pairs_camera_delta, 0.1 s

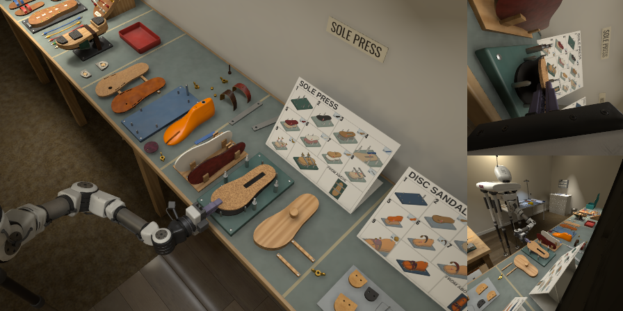R -52 162 1295, 74 -47 49, 8 -66 -75, 4. Base. Camera 2043, -1 -59 -80

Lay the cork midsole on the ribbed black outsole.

position x=+2 y=+4 z=+9 rotation rx=+0.9 ry=+0.9 rz=-0.8 grip=-4 | base forward=+0 left=+0 turn_left=+0.0
